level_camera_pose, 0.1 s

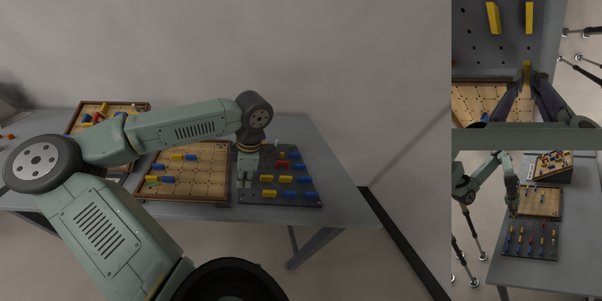R 58 406 308, 0 100 1, -5 1 -100, 11. Base. Camera 495, 0 67 74, 100 0 0
R515601327500600501495501400011 B500500500

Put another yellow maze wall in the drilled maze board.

R503599330500600500495500400000
